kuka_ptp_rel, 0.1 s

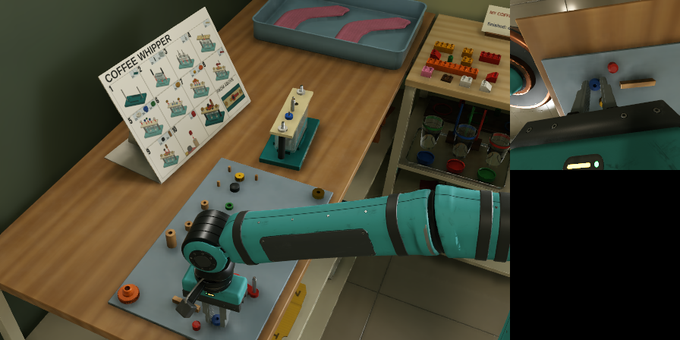R joints 11 -3 117 0 66 92, 589 -100 28, 0 0 -100, 98 -22 0, 19. Camera 458 527 980, 7 -74 -67, -100 -10 1

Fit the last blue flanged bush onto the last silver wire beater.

PTP_REL {A1 0.15, A2 -0.47, A3 -1.16, A4 0.00, A5 1.62, A6 -0.15}
GRIP(0.3)
